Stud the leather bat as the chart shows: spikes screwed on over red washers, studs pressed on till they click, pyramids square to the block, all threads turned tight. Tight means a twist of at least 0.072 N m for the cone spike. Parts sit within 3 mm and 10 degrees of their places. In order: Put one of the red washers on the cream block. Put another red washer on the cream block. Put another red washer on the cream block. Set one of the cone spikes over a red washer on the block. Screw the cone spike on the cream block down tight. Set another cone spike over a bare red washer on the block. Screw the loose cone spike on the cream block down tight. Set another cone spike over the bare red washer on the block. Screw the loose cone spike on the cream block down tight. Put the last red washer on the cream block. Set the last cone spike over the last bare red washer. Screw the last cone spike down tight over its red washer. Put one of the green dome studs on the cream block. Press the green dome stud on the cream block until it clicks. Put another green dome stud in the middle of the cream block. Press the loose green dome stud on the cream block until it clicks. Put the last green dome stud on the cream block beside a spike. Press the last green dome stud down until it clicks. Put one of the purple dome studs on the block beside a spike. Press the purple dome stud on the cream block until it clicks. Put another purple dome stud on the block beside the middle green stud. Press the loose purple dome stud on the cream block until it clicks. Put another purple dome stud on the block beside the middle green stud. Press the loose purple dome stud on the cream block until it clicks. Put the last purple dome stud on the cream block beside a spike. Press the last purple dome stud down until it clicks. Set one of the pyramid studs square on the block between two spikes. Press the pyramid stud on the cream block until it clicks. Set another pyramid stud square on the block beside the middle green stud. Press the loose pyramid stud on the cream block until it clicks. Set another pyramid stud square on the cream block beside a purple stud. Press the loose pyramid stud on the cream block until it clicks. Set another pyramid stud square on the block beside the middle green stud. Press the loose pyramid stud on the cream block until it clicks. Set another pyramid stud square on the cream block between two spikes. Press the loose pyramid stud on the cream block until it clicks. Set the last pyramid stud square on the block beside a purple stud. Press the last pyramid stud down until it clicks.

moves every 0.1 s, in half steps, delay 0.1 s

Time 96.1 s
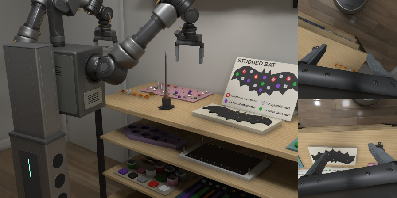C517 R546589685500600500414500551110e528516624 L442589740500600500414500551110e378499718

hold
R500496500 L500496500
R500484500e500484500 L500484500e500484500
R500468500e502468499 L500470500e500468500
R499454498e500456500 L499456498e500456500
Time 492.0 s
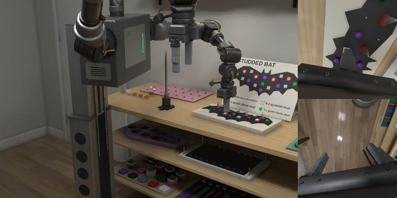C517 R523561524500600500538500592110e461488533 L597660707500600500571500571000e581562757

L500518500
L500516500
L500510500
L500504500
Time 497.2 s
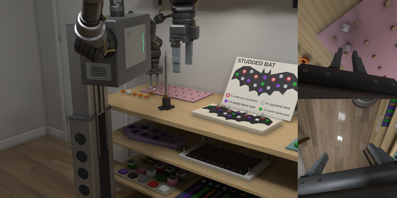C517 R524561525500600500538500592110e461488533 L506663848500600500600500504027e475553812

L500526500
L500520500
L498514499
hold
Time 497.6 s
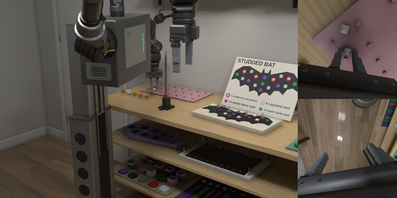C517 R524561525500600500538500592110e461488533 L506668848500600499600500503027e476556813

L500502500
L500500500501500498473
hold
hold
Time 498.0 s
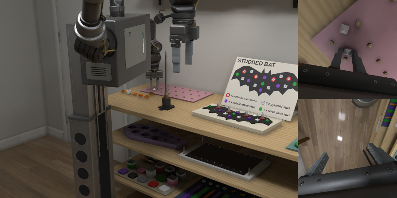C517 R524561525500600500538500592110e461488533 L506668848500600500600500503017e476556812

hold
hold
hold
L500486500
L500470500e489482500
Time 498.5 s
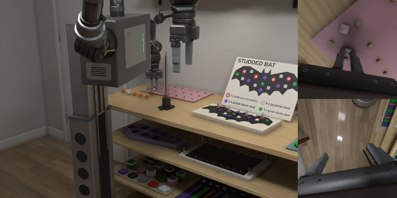C517 R524561525500600500538500592110e461488533 L506666848500600500600500503017e475556812

L498446499e484464496
L502430494e485452494
L518424477499496502500e483448493
L538434453499492502500e490456494
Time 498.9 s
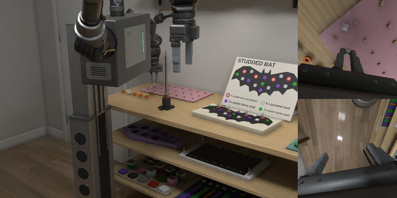C517 R523561525500600500538500592110e461488534 L509652845500600500600500505017e472547811

L552456432500488500500
L564486420498486499500
L568498415498484499500
L568502415500484500500
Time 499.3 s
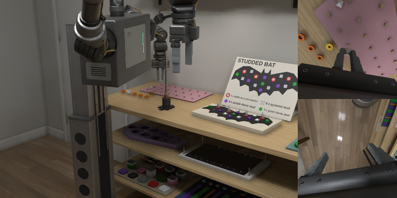C517 R523561525500600500538500592110e461488533 L522648828500600500599500516017e473543811

L568502415500486500500e539518509
L568500415498486499500e546522509
L568498415498484499500e552516510
L566500414499484502500e567518509
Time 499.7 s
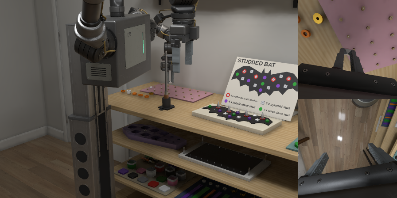C517 R523561525500600500538500592110e461488534 L534648812500600500597500525017e482547813

L568500415500486500500
L568500415500486500500
L565500416498484499500
L566500414498484499500
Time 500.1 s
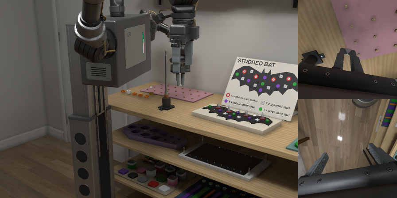C517 R524561525500600500538500592110e461488533 L550648792500600500593500537017e499550814

L566500414500484500500
L565500416499486502500
L568500415499486502500
L568500415500484500500
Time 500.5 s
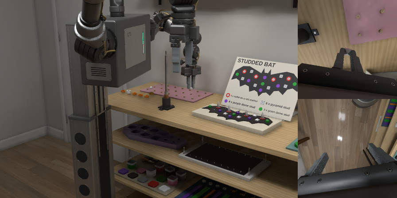C517 R524561525500600500538500592110e461488533 L563648776499600500589500546017e521553811

L566500414500484500500
L565500416498484499500
L568500415500486500500
L568500415500486500500e597510444
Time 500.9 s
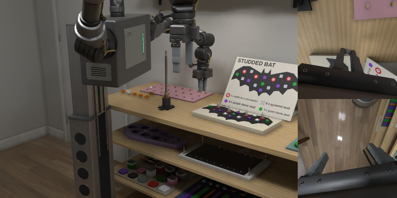C517 R523561525500600500538500592110e461488533 L577648758500600500583501556017e542558802

L566500414501484498500
L568498415501484498500
L566500414500486500500
L564502418500486500500e574500426
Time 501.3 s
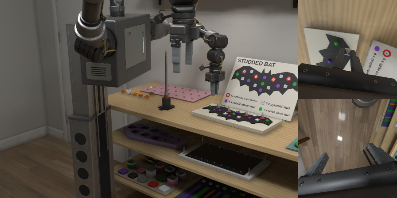C517 R524561524500600500538500592110e461488533 L591648740500600500576500565017e561559787

L553514431500488500500e565496429
L545526445499490497500e546500443
L525532469499494497500e527510463
L509530488e511518483
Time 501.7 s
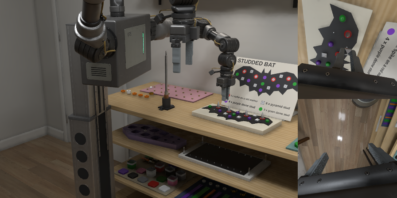C517 R524561524500600500538500592110e461488533 L601654727500600500571500570017e572560775

L501516498e501510498
Le500504500
hold
hold
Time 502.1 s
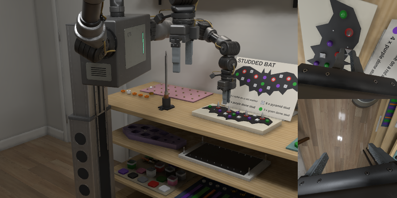C517 R524561525500600500538500592110e461488534 L601655727500600500571500570017e572561774

L500510500
L502518501500498500500
L502526501
L500530500
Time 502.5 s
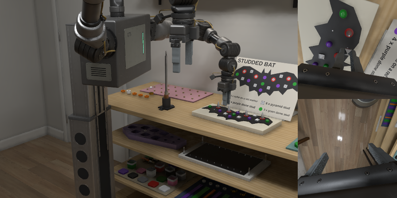C517 R524561525500600500538500592110e461488534 L601658727500600500571500571017e572563774

L500524500
L501516498
L500510500
L500508500
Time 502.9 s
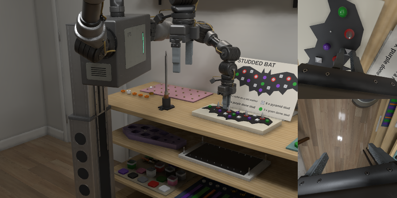C517 R524561524500600500538500592110e461488534 L601663727500600500571500571017e573565773

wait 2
L500504500
hold
L500504500499500502510
L500504500499500502507
hold
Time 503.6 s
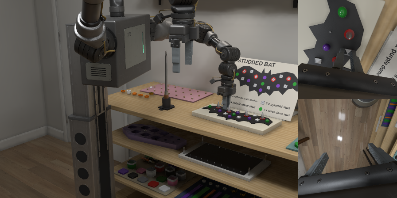C517 R523561524500600500538500592110e461488533 L601663727500600500571500571021e573565773

hold
L500498500
L498486499
L500478500
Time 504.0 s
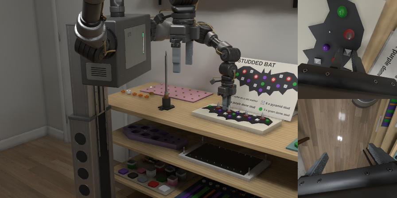C517 R524561525500600500538500592110e461488534 L601663727500600500571501571024e573565773

L501478503
L502486505
L502494505
hold
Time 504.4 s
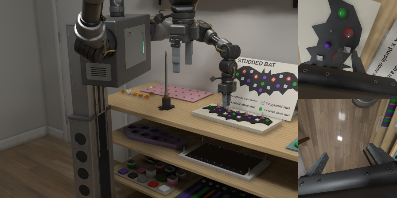C517 R523561524500600500538500592110e461488534 L602659728500600500571501571024e572563774

hold
L500500500500500500476
hold
hold
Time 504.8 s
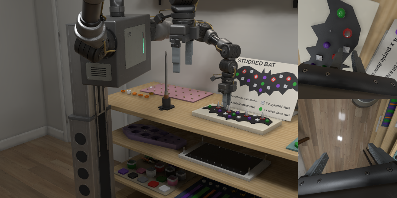C517 R524561524500600500538500592110e461488534 L602659728500600500571501571013e572563774

hold
hold
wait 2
L500504500
L500508500
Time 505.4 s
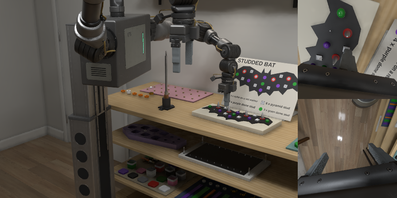C517 R524561524500600500538500592110e461488534 L602660728500600500571501571000e572564774

hold
hold
hold
hold
L500508500
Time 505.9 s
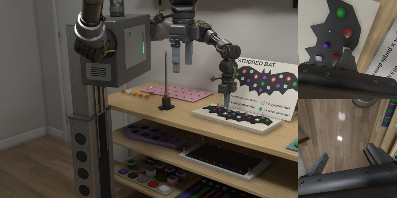C517 R523561524500600500538500592110e461488533 L602660728500600500571501571000e572564774

L500512500
L497516501
L499518502
hold
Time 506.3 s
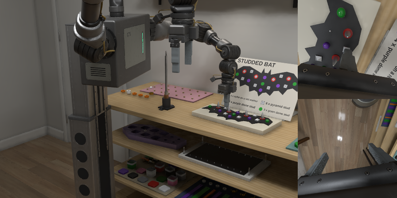C517 R523561524500600500538500592110e461488533 L602660728500600500571500571000e572564774

hold
L500510500
L500504500
hold
hold
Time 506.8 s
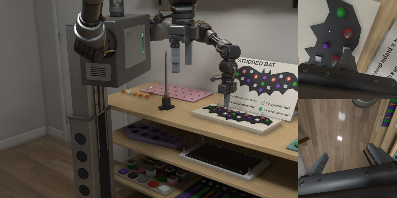C517 R524561525500600500538500592110e461488534 L602660728500600500571501571000e572564774

hold
L500490500
L497474501
L492452510500498500500
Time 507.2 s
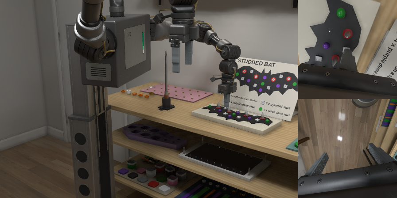C517 R524561524500600500538500592110e461488534 L602658728500600500571501571000e572563774

L482440523500496500510
L464452548500492500506e460470553
L446474571500490500507
L437490585500488500500
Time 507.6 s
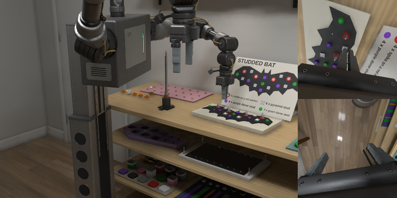C517 R524561524500600500538500592110e461488533 L596649735500600500568500574010e564558785

L436496587502486501504
L436500587502486501500
L434500586500486500503
L435500584500486500500
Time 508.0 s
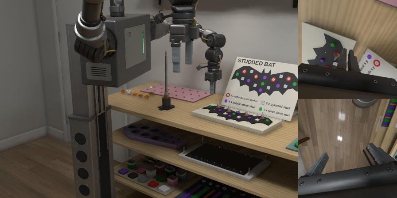C517 R524561525500600500538500592110e461488533 L581648756500600500559500581009e546557800

L435500584500486500500
L434500586499486502500
L434500586499486502503
L437500583500488500500e401494532
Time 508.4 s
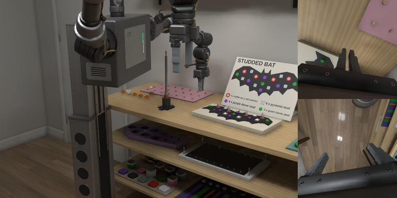C517 R524561525500600500538500592110e461488533 L567648774500600499550501586012e525555810

L437500585500488500500e400496525
L434500586500486500500e398496520
L435500584500486500504e402492513
L435500584502486501500e408494509
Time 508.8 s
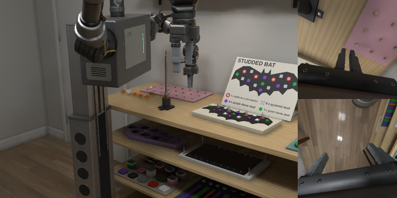C517 R523561525500600500538500592110e461488533 L553648792500600499542501591016e503554814

L435500584502486501500
L437500583500486500500
L436500587500486500504
L436500587500486500500e434494493
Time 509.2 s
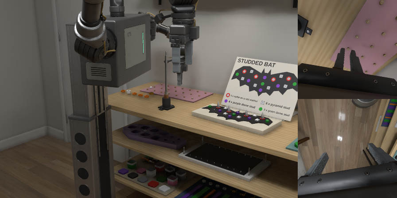C517 R524561525500600500538500592110e461488533 L541648808500600499534501594020e486551814

L437500585502486501500
L436500582502486501500
L435500584500486500504
L436500587500486500500
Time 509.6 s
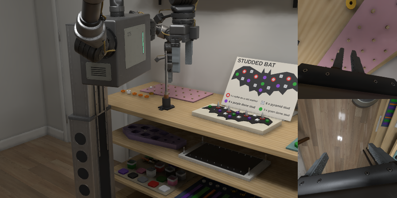C517 R524561525500600500538500592110e461488533 L526648828500600499522501597024e475550812

L437498585502488501500e474498494
L437498585503488499500
L437500583501486498503
L435504584500486500500
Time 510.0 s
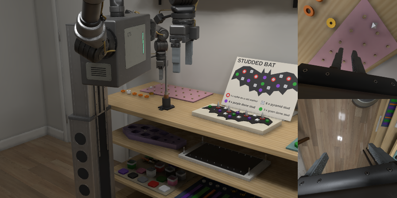C517 R523561525500600500538500592110e461488533 L512648846500600499513501599027e471549811

L438510581502486501500
L453526565502490501500
L467542545502494501500
L484542524502496501500
